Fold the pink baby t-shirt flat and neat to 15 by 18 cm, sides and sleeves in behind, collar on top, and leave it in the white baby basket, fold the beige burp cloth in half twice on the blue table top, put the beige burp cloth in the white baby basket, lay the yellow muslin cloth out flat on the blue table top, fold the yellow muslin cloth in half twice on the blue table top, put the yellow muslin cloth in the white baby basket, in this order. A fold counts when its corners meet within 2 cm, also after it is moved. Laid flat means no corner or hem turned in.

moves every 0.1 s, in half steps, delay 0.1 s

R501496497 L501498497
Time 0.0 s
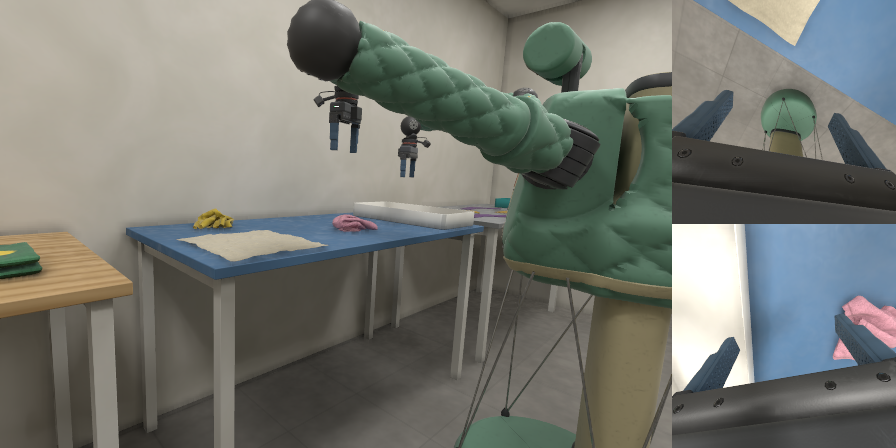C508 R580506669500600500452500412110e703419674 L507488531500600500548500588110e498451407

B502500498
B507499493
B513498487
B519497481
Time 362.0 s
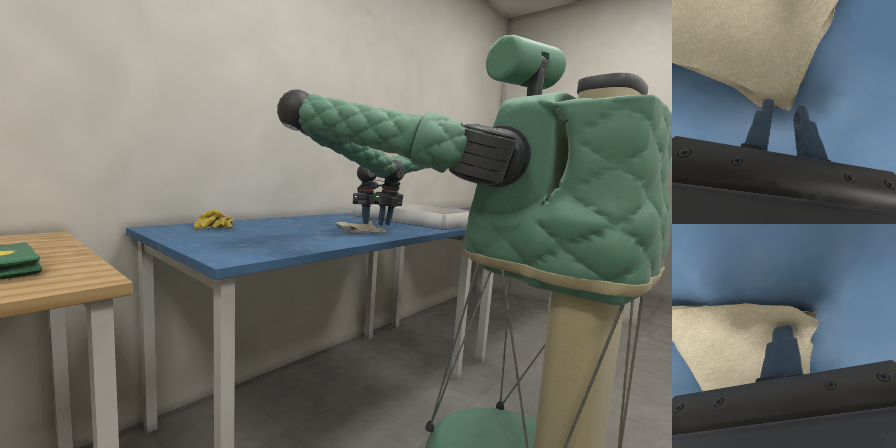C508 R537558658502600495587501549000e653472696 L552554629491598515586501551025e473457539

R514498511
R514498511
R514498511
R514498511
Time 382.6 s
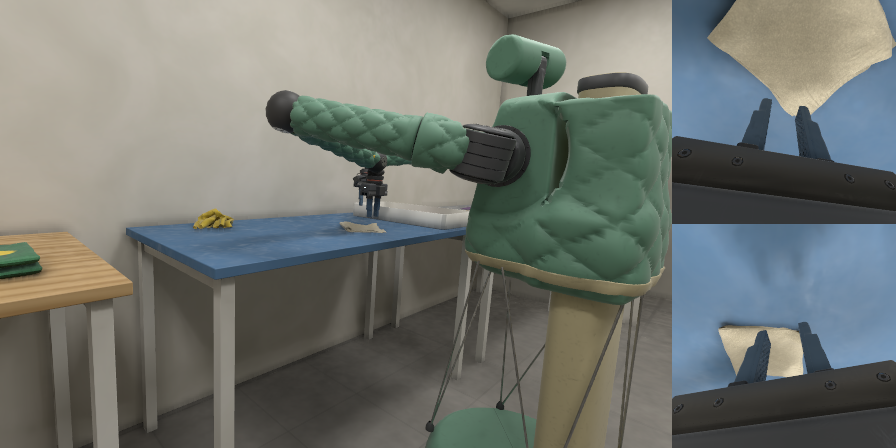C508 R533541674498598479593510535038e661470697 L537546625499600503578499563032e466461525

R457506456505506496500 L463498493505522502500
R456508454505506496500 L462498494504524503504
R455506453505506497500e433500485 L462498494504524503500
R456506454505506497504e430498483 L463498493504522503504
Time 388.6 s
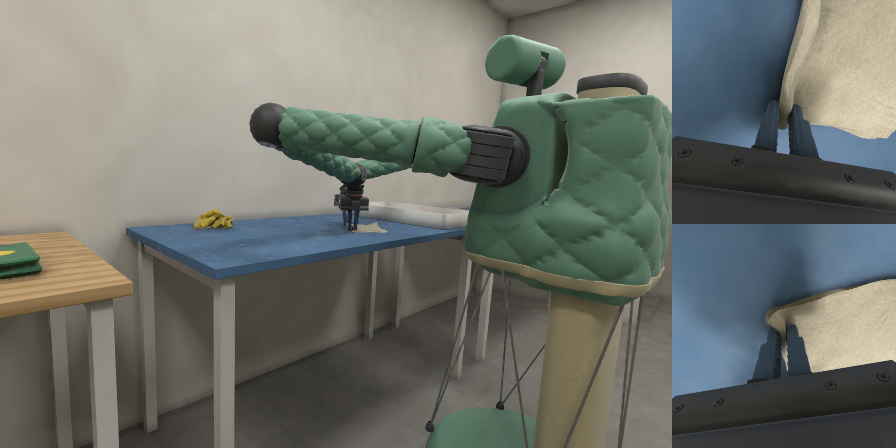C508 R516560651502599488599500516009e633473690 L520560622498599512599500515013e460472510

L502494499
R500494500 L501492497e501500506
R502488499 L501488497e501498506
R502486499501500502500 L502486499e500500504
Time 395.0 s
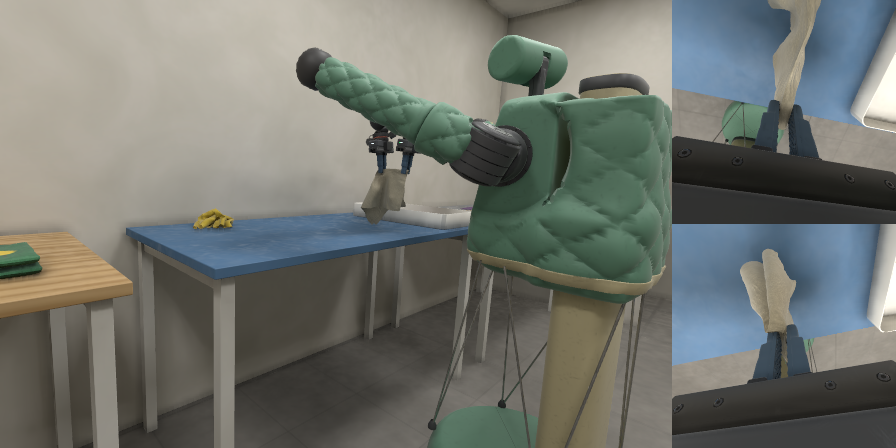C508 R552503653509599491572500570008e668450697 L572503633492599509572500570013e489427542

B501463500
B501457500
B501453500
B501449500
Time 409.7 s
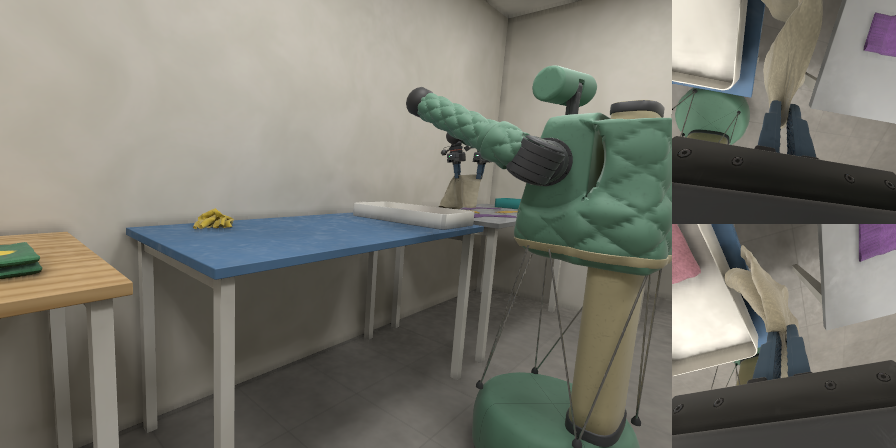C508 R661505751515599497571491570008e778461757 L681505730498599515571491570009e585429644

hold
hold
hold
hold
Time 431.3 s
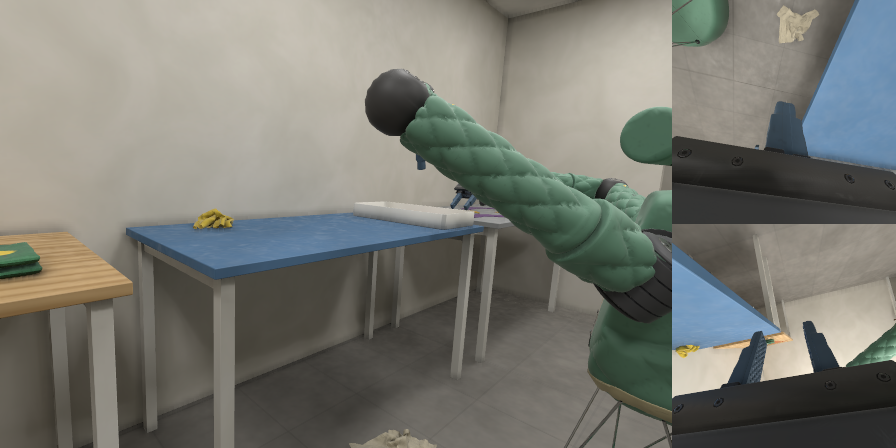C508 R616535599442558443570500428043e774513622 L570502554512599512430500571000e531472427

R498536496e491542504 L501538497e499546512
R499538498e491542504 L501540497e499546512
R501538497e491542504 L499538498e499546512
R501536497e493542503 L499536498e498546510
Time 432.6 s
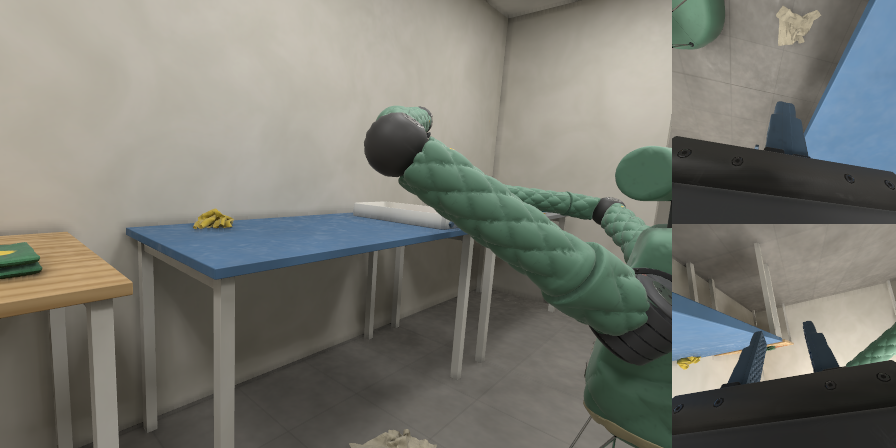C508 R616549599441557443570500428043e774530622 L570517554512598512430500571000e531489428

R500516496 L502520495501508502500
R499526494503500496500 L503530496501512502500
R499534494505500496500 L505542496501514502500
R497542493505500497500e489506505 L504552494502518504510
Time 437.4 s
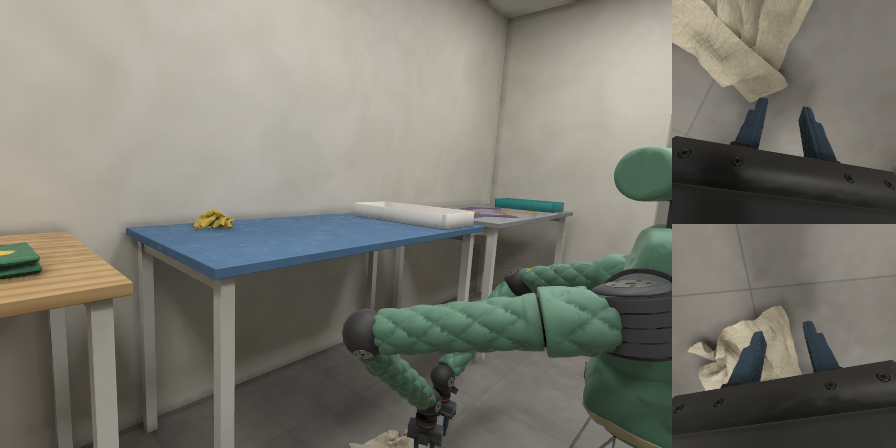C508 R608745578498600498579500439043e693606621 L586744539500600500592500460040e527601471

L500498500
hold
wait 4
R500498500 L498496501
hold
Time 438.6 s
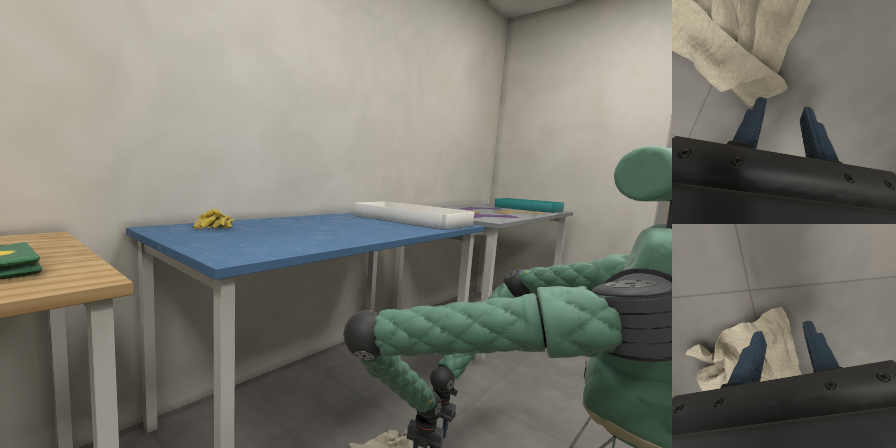C508 R607745578498600498579501439043e693606621 L586744540500600500591500459040e527601472

R499520498503500496500 L501526497500510500500
R501520497 L501524497500510500500
R499510498502500499500 L502512499
R499502498 L502504499501502502500
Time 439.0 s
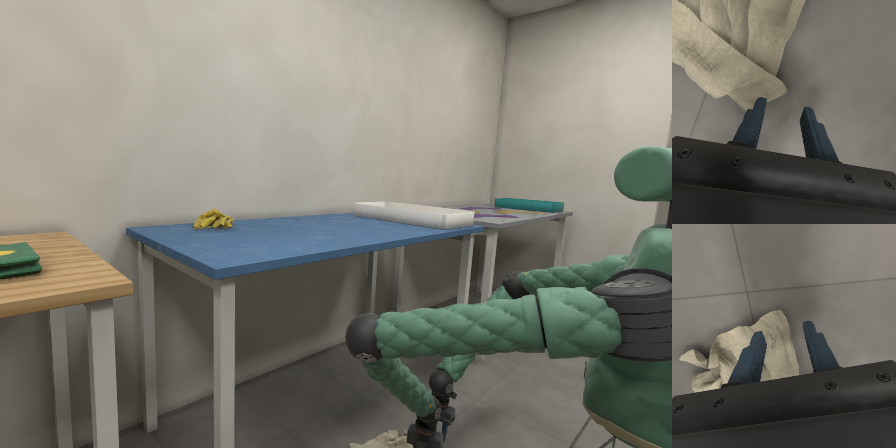C508 R607749577500600499579500439043e691608619 L586749539500600500589500454040e529603473

hold
hold
R501512502501498502497 L500512500501502502497
R500528504503496501495e485520487 L501526502502504504496
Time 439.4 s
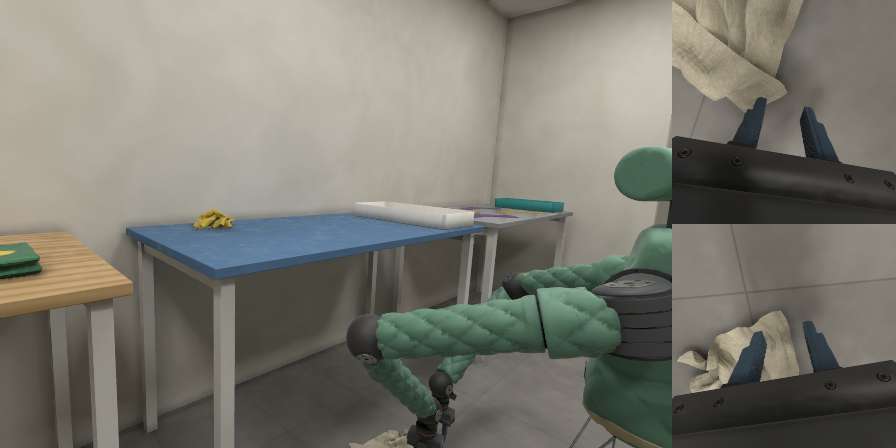C508 R607750577500600500579500439043e690609619 L586750539500600500589501454040e529604474

R499536503503496501500e483526484 L503536501502504504500
R497536504502496504500e488528484 L501536502502504504500
R499530503 L500528500
R498518501 L502520499
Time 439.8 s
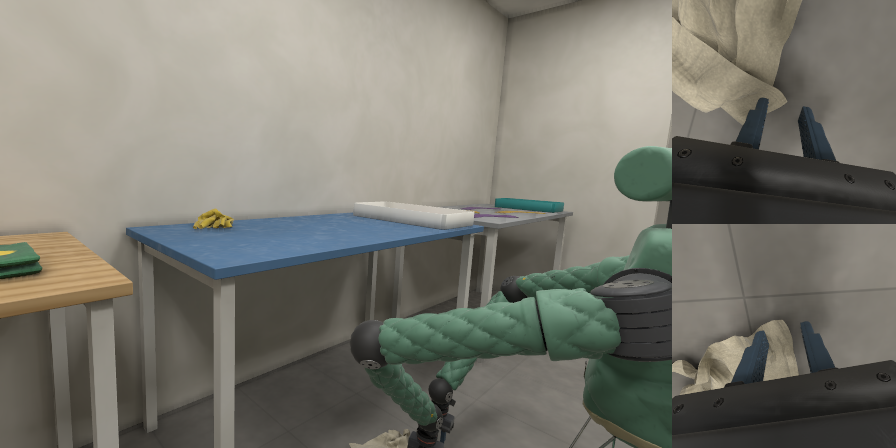C508 R607759578498600501581502441038e688614616 L587759539497600501587503451036e532610475

R500512500 L500514500
R500510500 L500510500
R500508500 L500506500
R500504500 L500504500
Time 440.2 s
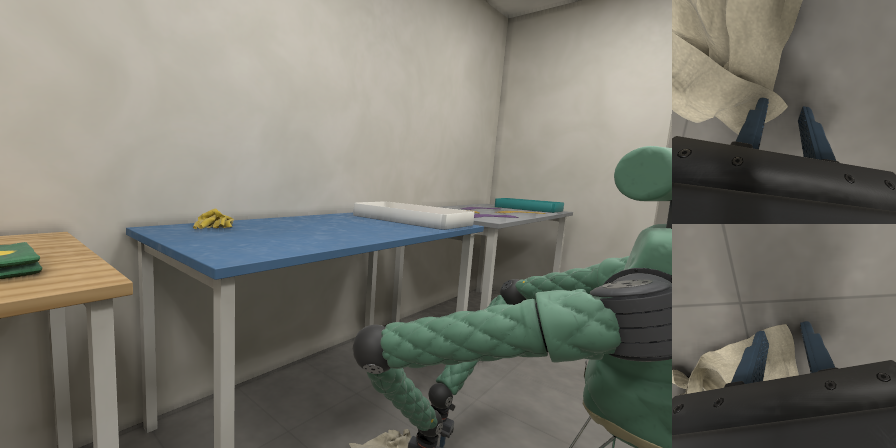C508 R607761578498600501581502441038e688616615 L587761540497600501587503451036e534612476

hold
hold
hold
R498502501500500500496 L499502498500500500496
R496502502500500500492 L498502501500500500493
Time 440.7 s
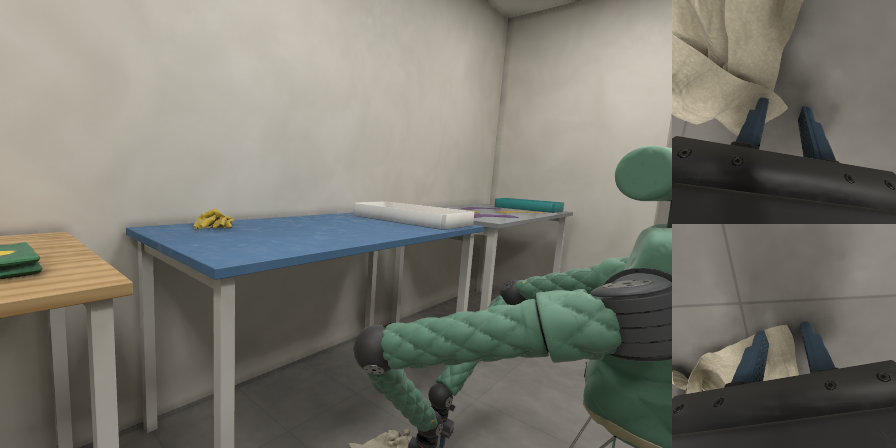C508 R607761578498600501581503441038e688616615 L586762540497600501587503451036e534612476

R496502502 L496502502
R498502501502500499497 L497502499500500500496
R496502502 L496500500
R496502502500500500496 L496500500500500500497
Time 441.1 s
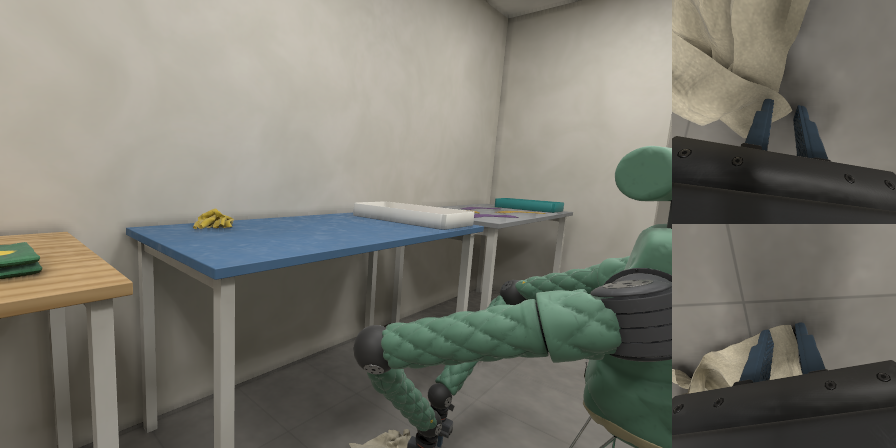C508 R606761579498600502581503442026e687616615 L586762540497600502587504451025e534612476

R497500504 L496502502
R499500503500500500496 L496500502501500502496
R497500504
R496500502501500502495 L497500499500500500497
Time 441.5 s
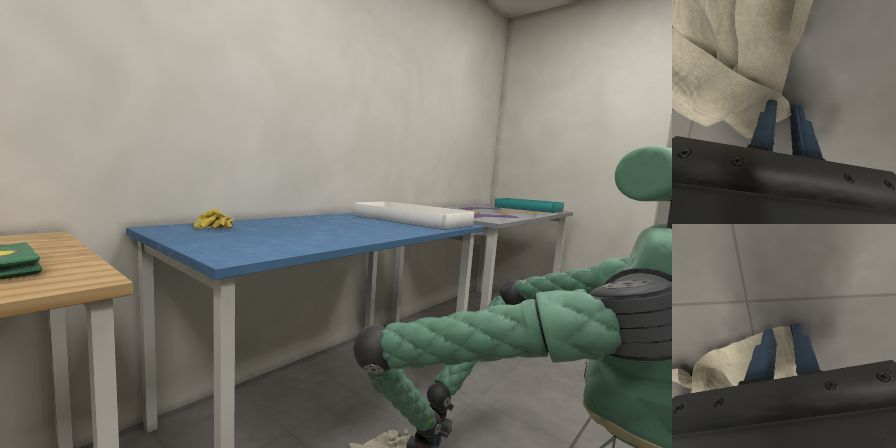C508 R605761579497600502581503442020e687616615 L585762541496600502587505451017e533612476

R496500502 L496500500
R497500504500500500495 L496500502500500500496
R497500504 L495500503
R497500504500500500497 L496500502501500502497
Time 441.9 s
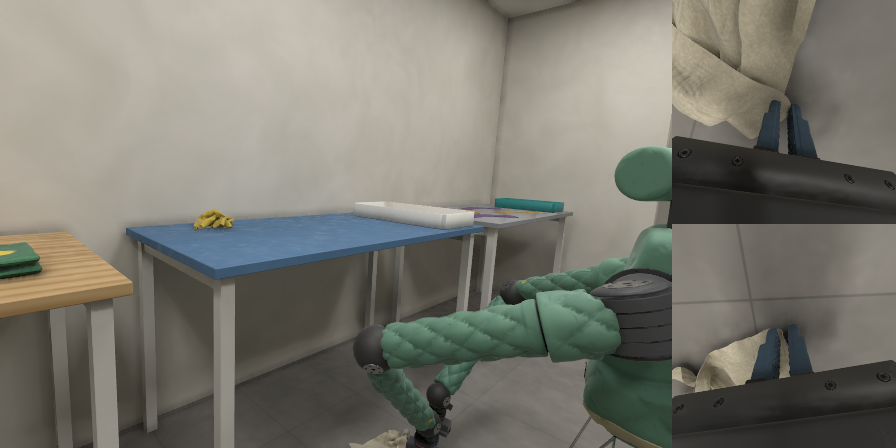C508 R604761580497600502581504442011e687616615 L584762541496600502587505451010e533611476

R497498504 L496498502500500500500
R497498504499500498495 L496498502498500496495
R497498504497500495500 L496496502497500495500
R496496502497500495500 L496496502497500493500
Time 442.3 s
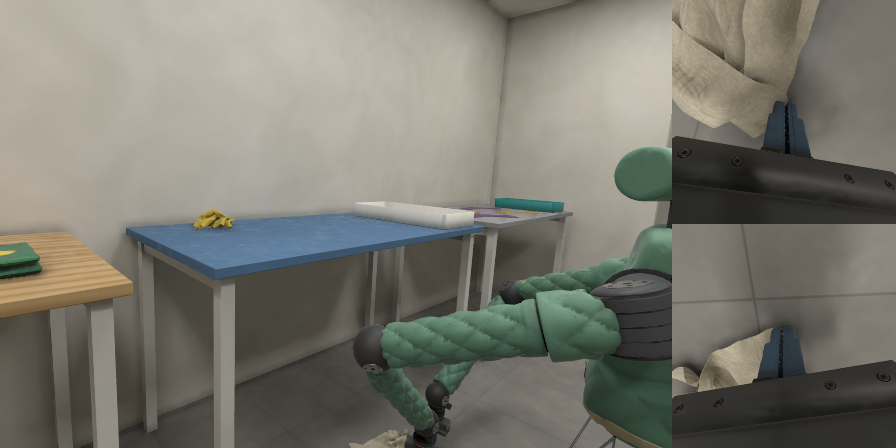C508 R604761581498600501581502442002e686616614 L583761541497600502587503451002e533611476

R498496501498500496500 L498496501497500495500
hold
hold
hold
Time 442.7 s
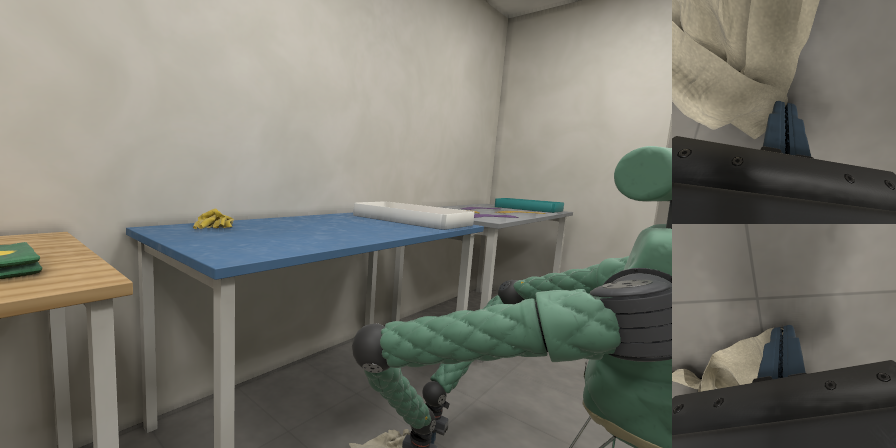C508 R603761581500600500581500442002e685616614 L583761542500600500587500451002e533611475

R502490499 L499490498500494500500
R502480499500502500500 L499482498500488500500
R502468499 L496470497500482500500
R504462498500504500500e502480510 L496460495500476500500
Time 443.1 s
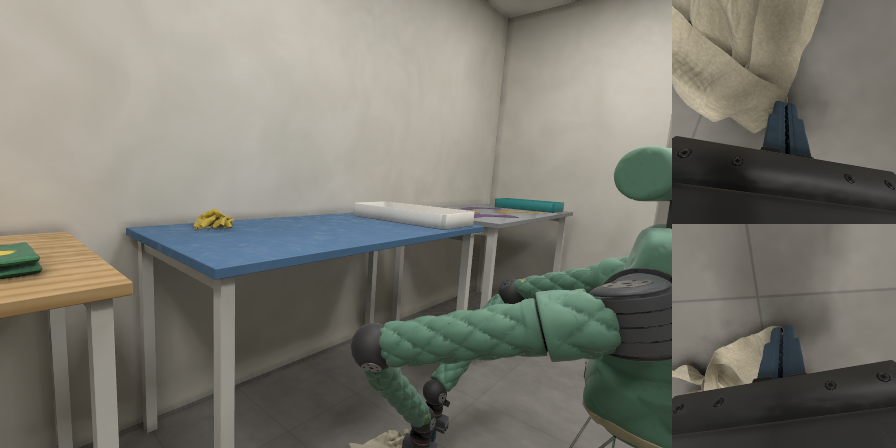C508 R603758581500600500581500441002e686613615 L583758541500600500591500458002e531609474

R504456498500504500500 L494456496500472500500
R504454498500504500500 L495456494500470500500
R504456498 L496456495500470500500
R504460500500502500500 L496458495500470500500
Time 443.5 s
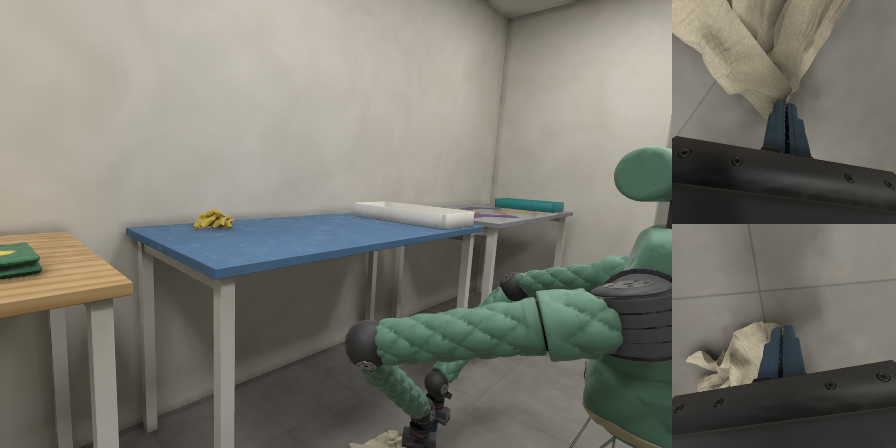C508 R604749580500600500579500439002e689607619 L581749540500600500598500479002e527605468

R504460500500504500500 L493460494499468498500
R506460499 L491460495501466497500
R505460502500502500500e506480508 L493462494502466499500
R504458500498502501500e506478508 L493462494502466499500
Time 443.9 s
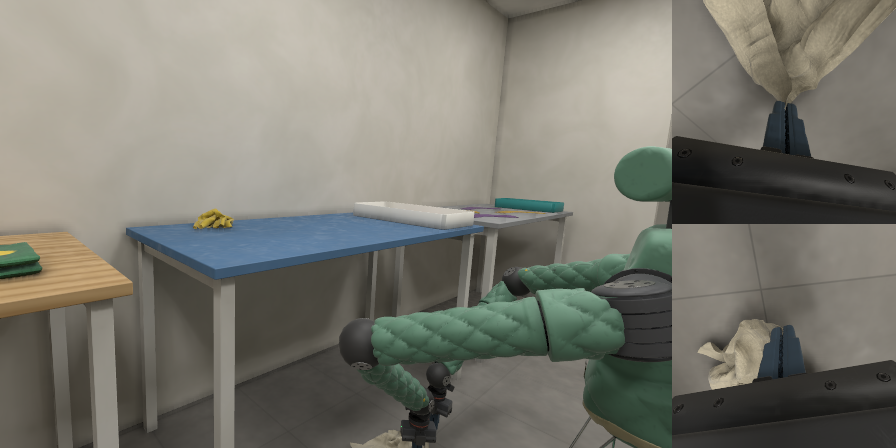C508 R605739581500600500578500437002e692602622 L580739539501600501600499507002e523602462

R504460500498502501500 L493462494501466497500
R506464499498502501500 L491462495503464496500
R505462502498504501500 L491462495503464496500
R505462502 L490464494502466495500e489490477
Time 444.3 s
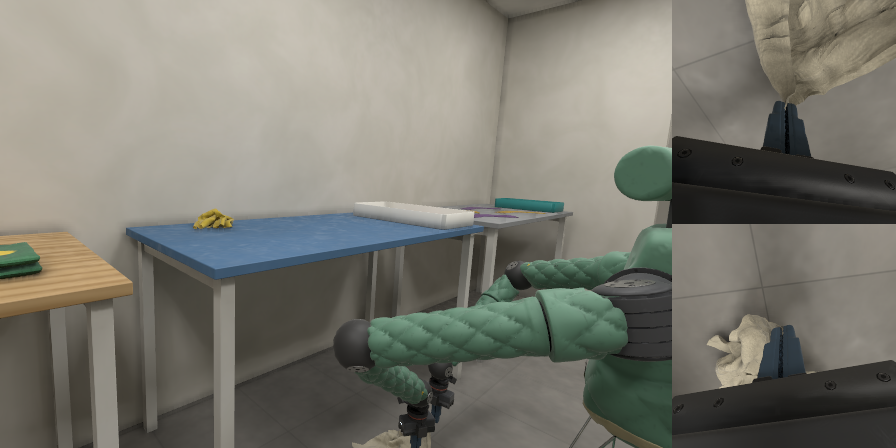C508 R606732581499600499577500436002e695597624 L578732538503600503595497530002e520600454

R507462501500502500500 L491462495502466495500e490494474
R507464501498502501500 L491464495501466497500e491498471
R505464502 L490464494500466496500
R507462501498502501500 L492462497502466495500
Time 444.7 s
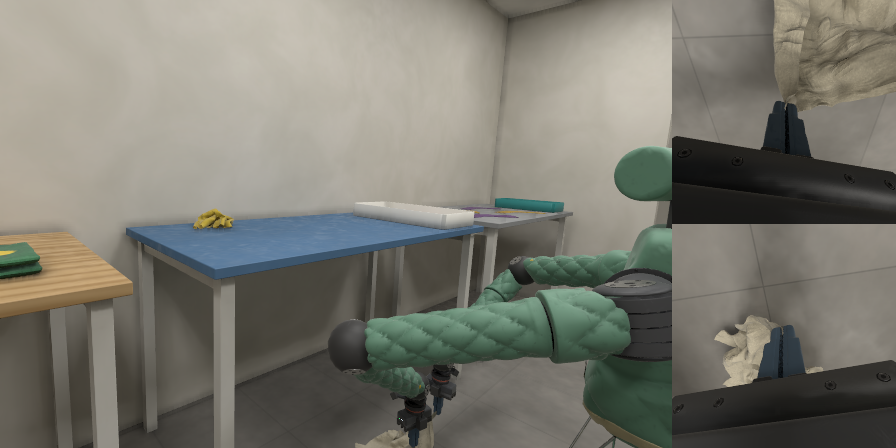C508 R608724581498600498576500435002e699592626 L576724537505600505584493554002e517597447

R507462501 L491462495502464495500
R505462502501502502500e510482506 L491460495500466496500
R505460502499502503500e507480506 L491460495500466496500
R507460501498502501500 L492460497502466495500
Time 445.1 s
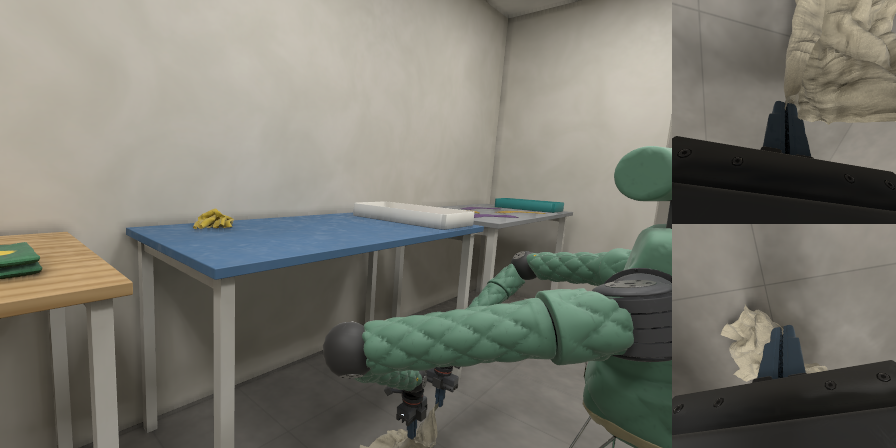C508 R609715582497600497575500433002e703587628 L574715536508599507563490577002e515596440

R507458501 L491458495501466493500
R505456502498502501500 L491456495499466494500
R505454502 L493454494499464494500
R505454502498502501500 L491454495501466493500
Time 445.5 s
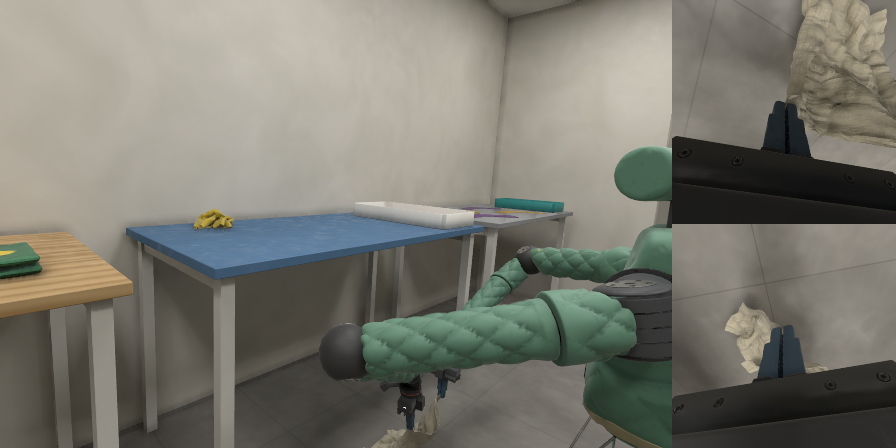C508 R610707582496600496574500433002e707582630 L572707535510599509543487589002e513593432

R507450501e512476506 L491452495501466493500e494488474
R507450501500502500500e512474506 L492448497498466492500e493484477
R505448502498502501500e513476505 L494448496498466492500e495488476
R507448501498502501500 L493448494498466492500e496492473
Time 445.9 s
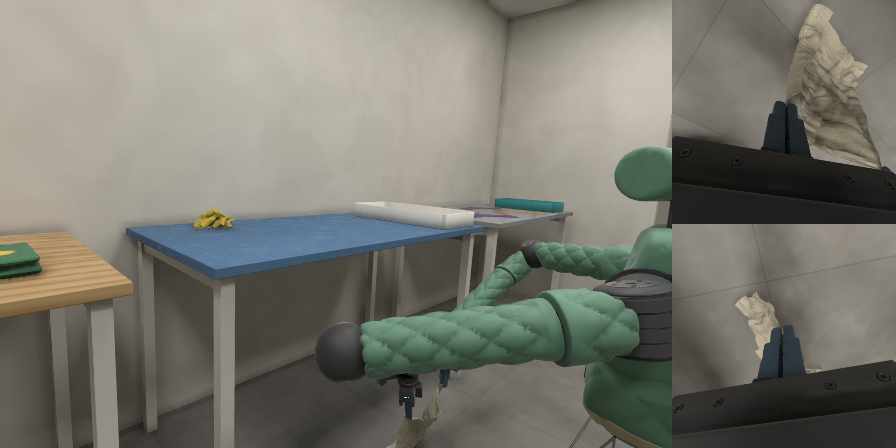C508 R611697583496600496573500431002e711576631 L570696535513598512518486597002e511590426

R507444501 L491446495500466491500e496488473
R506444504498502501500 L491444495500466491500
R505444502 L492444497498468492500
R508444503 L492444497498468490500
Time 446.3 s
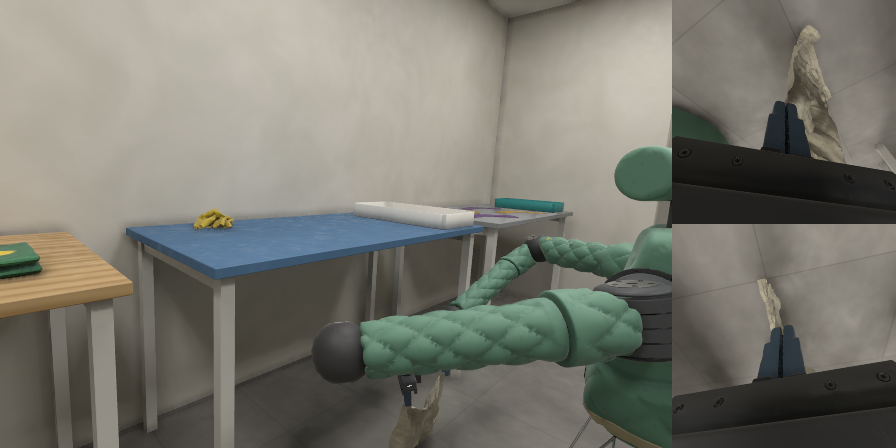C508 R613683583495600494572500431002e717569633 L568683534516597515488486598002e510586418

R507442501500502500500 L492442497499466489500
R505442502498502501500e517472503 L491444495499466489500
R507442501498502501500e514472502 L491442495498466490500
R508442503 L492440497498466490500
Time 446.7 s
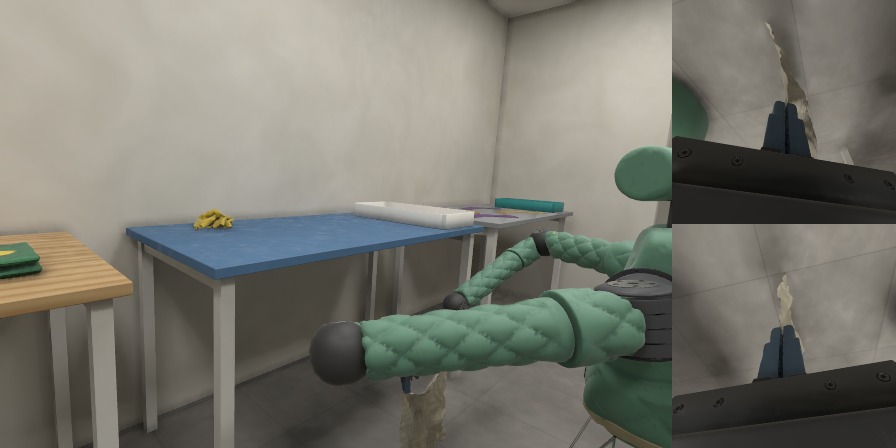C508 R614672584494600494571500430002e722562633 L566672533519596519465489593002e510582411

R506444504498502501500 L492442497497468488500e498482481
R505442502 L494444496497468488500e498480481
R507446501 L494444496498470490500
R505450502 L494450496498474490500
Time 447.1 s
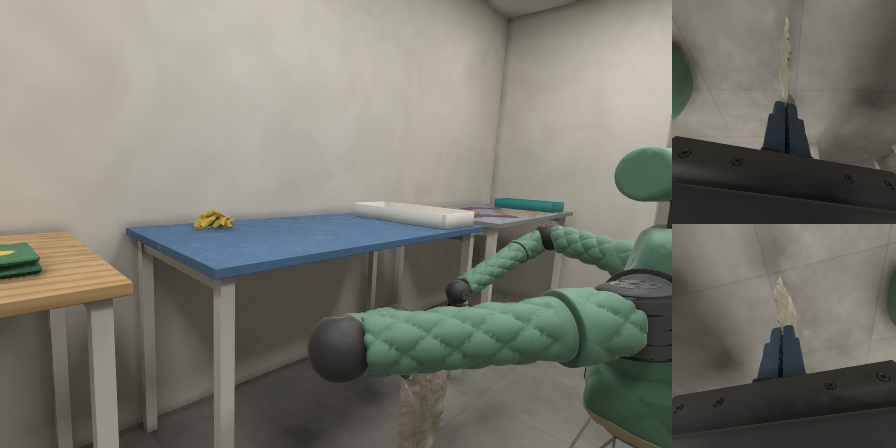C508 R616659584494600493570500429002e726557633 L564659532523595522441495580002e509578406

R505456502498502501500 L495458498498478490500
R505464502 L495464498498480492500
R503474501 L497474499498486496500
R502484499e496490500 L499482498499492498500
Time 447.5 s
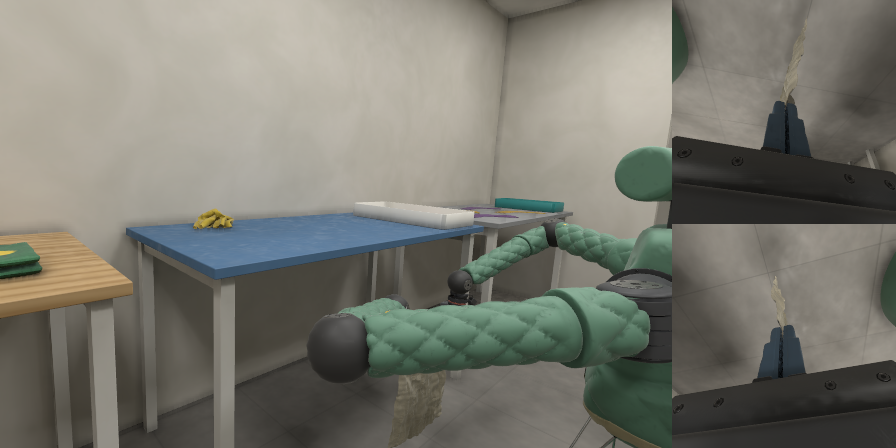C508 R616653585493599493570499428002e730554633 L563653532524594524431499572002e509576402

R502492499e498496501
Re494504501 L500496500
hold
R500496500501500502500
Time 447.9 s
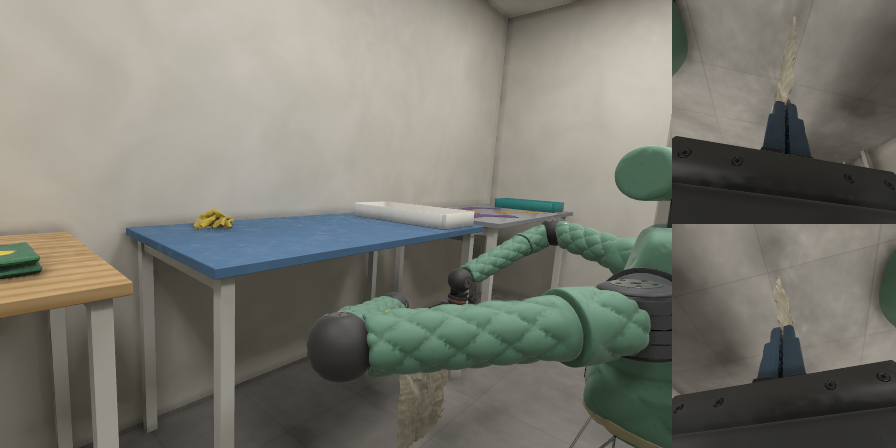C508 R616652585493599493570499428002e730553633 L563652532524594524430500572002e509575402

R502500499
hold
hold
hold
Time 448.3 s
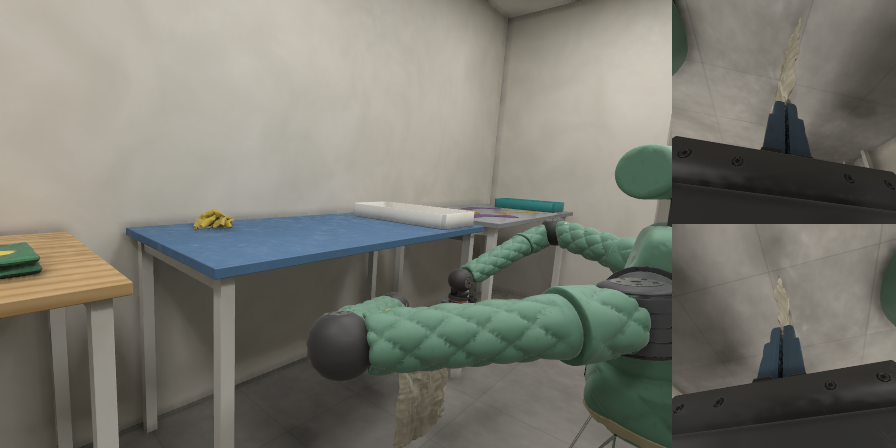C508 R616652585493599493570500428002e730553633 L563652532524594524430500572002e509575402

hold
hold
hold
hold
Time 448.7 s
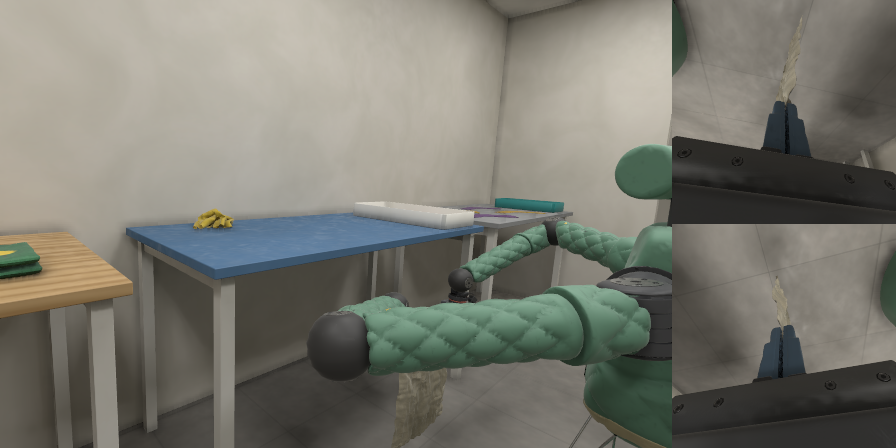C508 R616652585493599493570500428002e730553633 L563652532524594524430500572002e509575402

hold
hold
hold
hold
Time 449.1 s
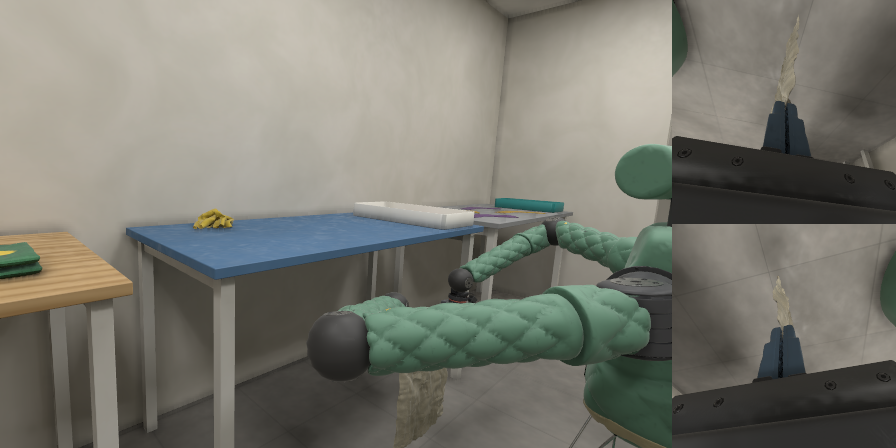C508 R616652585493599493570500429002e730553633 L563652532524594524430500572002e509575402

hold
hold
hold
hold
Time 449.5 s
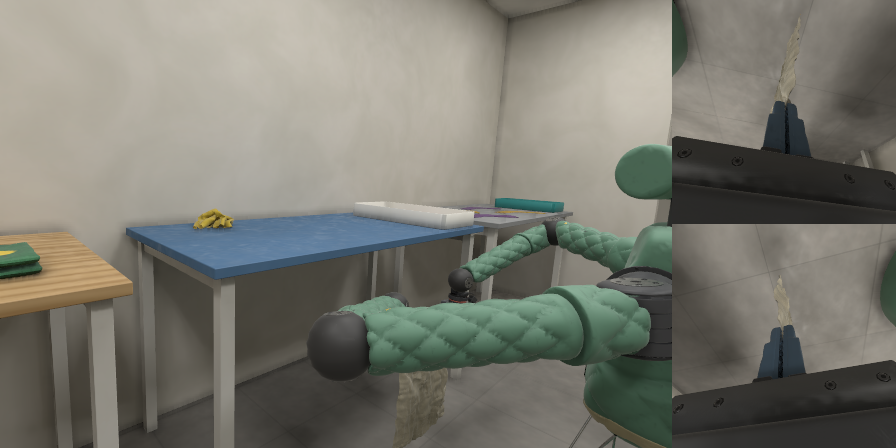C508 R616652585493599493570500428002e730553633 L563652532524594524430500572002e509575402

hold
hold
hold
hold
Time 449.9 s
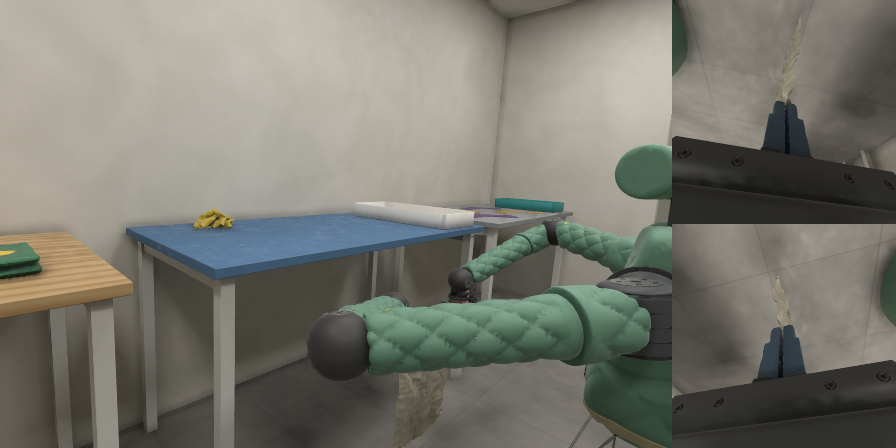C508 R616652585493599493570500428002e730553633 L563652532524594524430500572002e509575402

R502484499 L501484497
R501470497 L503468496
R504446494 L504446494
R506428493 L502428490
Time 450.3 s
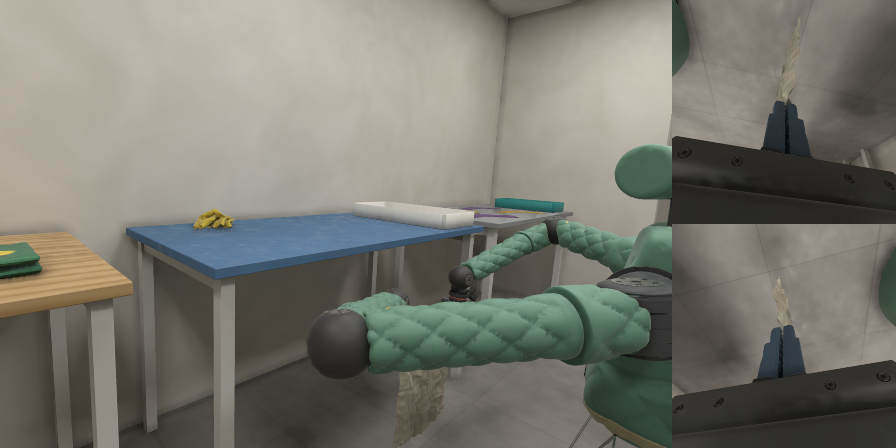C508 R617646584492599493570500429002e732551633 L563646531524594524430500572002e509573401

R506410493e509462496 L501412488
R505404491e508454494 L504404489
R505398491e510456493 L503398488e502460490
R506400490e513462494 L501398488e500458491
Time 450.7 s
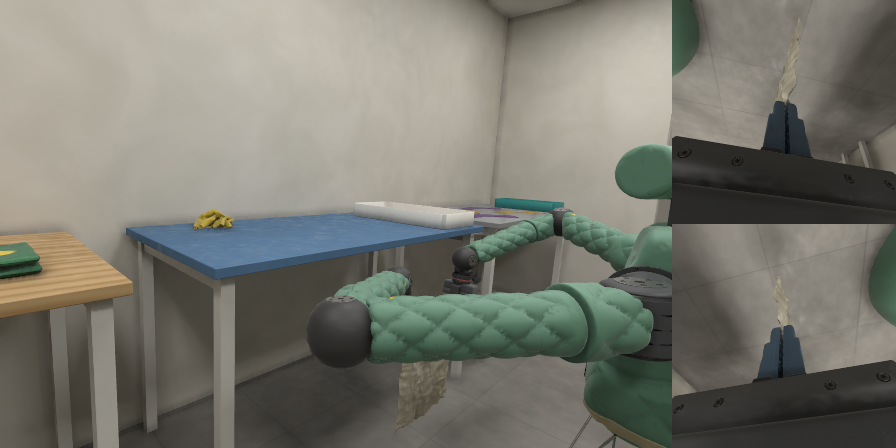C508 R618626582492599493570500428002e736541632 L563626529524594524430500572002e509564397

R506398490e510460493 L504398489e501460493
R507398492e509462491 L504400489e500466496
R506398493e507462492 L503398488e504466494
R505400491e505464491 L503400488e503466496
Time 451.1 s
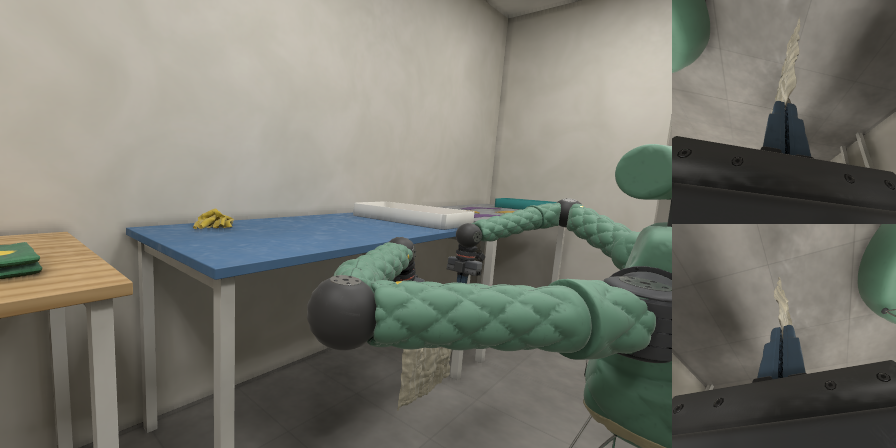C508 R619601580492599493570500429002e739531630 L564601526524594524430500572002e510555394

R505400491e505462491 L503400488e504464500
R506402490e504464489 L504402489e501466502
R506410493e502468490 L502410490e502470504
R506422493e498472492 L502418490e504474505
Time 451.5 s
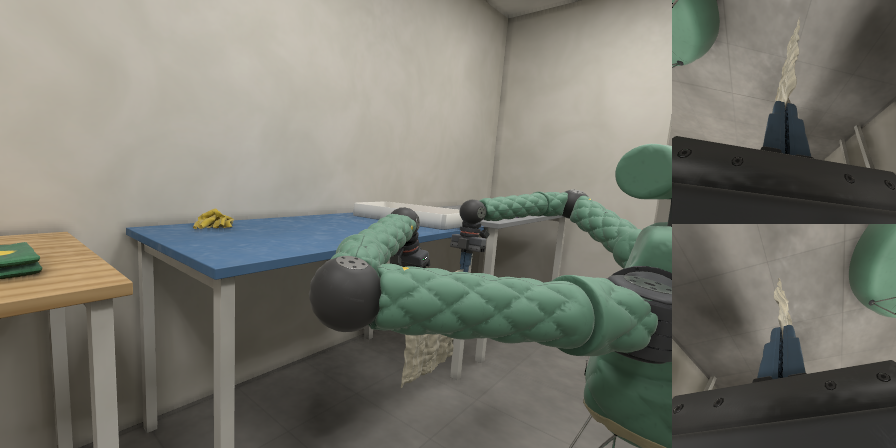C508 R620581579492599493570500428002e742523627 L564581524524594524430500572002e511547393

R504442494 L503440492
R503460496 L502462495
R502482499 L502484499
L502492499
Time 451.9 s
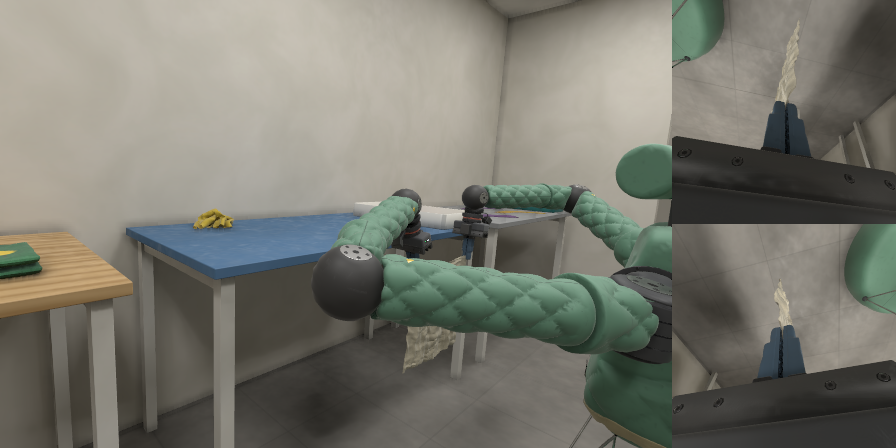C508 R620574578493599493570500428002e742519626 L564574523524594524430500572002e511544393

hold
hold
hold
hold
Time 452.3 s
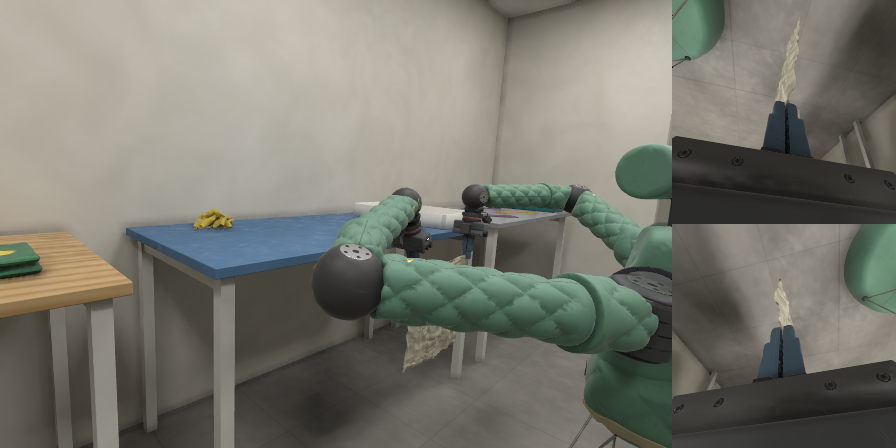C508 R620574578493599493570500429002e742519626 L564574523524594524430500572002e511544393

hold
R504498500
hold
hold
hold
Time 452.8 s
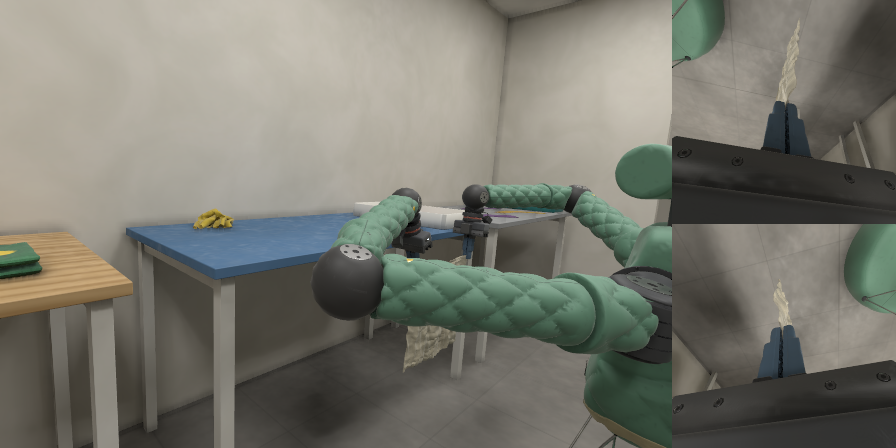C508 R620574578492599493570500429002e743519626 L564574523524594524430500572002e511544393

hold
R502492499 L502492499
R502484499e494488501 L502484499e498488505
R502476499e492478502 L502476499e498478505
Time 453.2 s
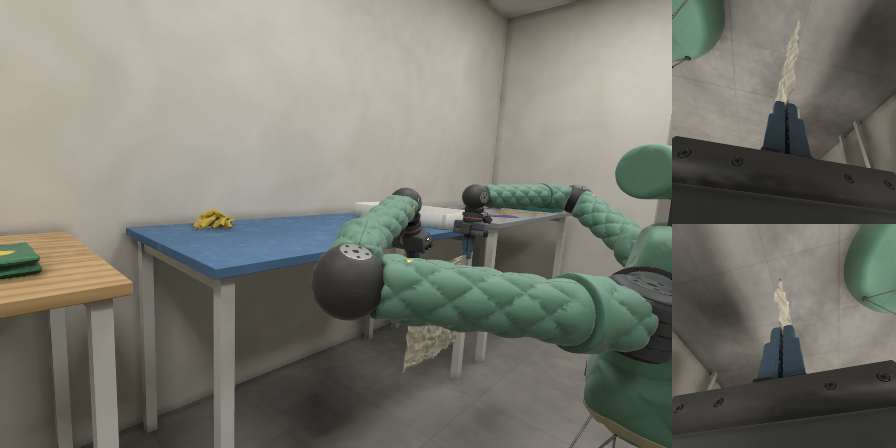C508 R620574578493599493570500428002e743518626 L564574523525594524430500572002e511543393

R502468499e492474502 L502468499e498472505
R502464499e494470501 L502464499e498470505
R502456499e494466501 L500456500e499466507
R502450499e494464501 L502450499e499464507
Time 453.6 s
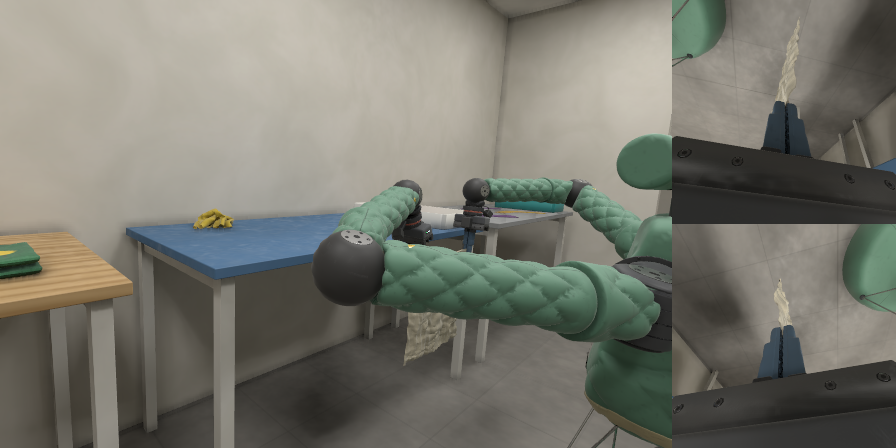C508 R620566578493599493570500428002e743510626 L564566523524594524430500572002e511535393

R503454501e492466502 L502454499e499464507
R503458501e493466503 L502458499e498464505
R502458499e493464503 L500458500e498464505
R502454499e492460502 L499452498e498462505
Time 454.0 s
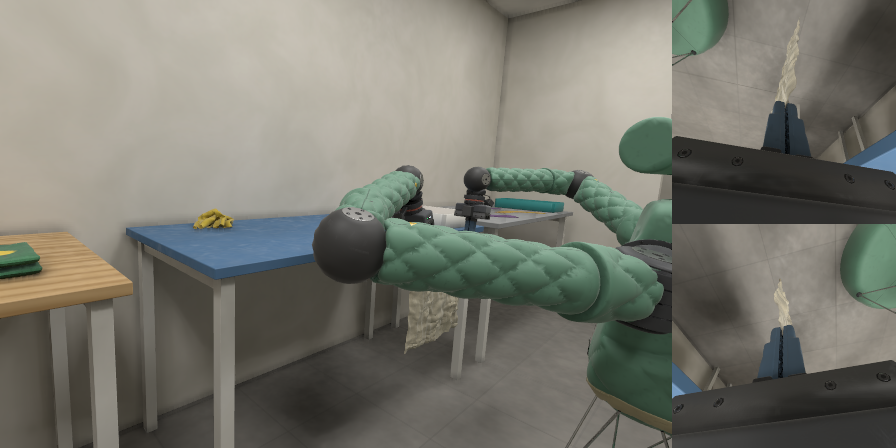C508 R620556578493599493570500428002e743502626 L564556523525594524430500572002e511526393

R502452499e492460502 L501452497e498460505
R502456499e492462502 L504456498e499460507
R502456499e494462501 L502454499e499460507
R503462501e492466502 L502460499e499466507
